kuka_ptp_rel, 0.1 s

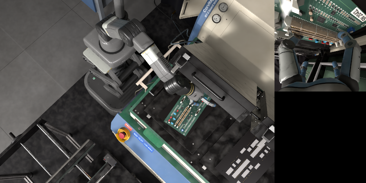R joints 6 35 74 49 48 -109, 592 65 476, 54 50 -68, 4 79 61, 112, tips 0 -62 123, 64 0 123, 0 63 123, -63 0 123. Torso joints 209. Camera 583 -391 1658, -19 20 -96, 73 69 0

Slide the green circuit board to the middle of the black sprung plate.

PTP_REL {A1 -0.20, A2 0.06, A3 -0.19, A4 -0.49, A5 -0.59, A6 0.97}
